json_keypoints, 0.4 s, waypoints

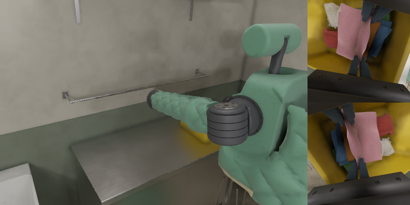R 608 -514 119, 37 -4 -93, 89 -28 36, 7. L 639 -409 119, 32 -17 -93, -89 28 -36, 8. Base. Camera -270 881 948, 70 -60 -40, -64 -77 3
{"right": {"points": [563.8, -509.3, 230.2, 595.7, -510.1, 113.7, 620.0, -517.8, 123.6]}, "left": {"points": [600.4, -388.8, 231.1, 626.6, -405.5, 114.4, 651.6, -413.3, 124.5]}, "base": [0.0, 0.0, 0.000]}

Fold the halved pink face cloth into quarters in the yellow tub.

{"right": {"points": [559.0, -509.4, 217.5, 584.2, -508.5, 99.5, 606.7, -515.5, 106.8]}, "left": {"points": [596.5, -388.9, 218.2, 616.7, -403.6, 100.2, 638.8, -410.5, 107.4]}}
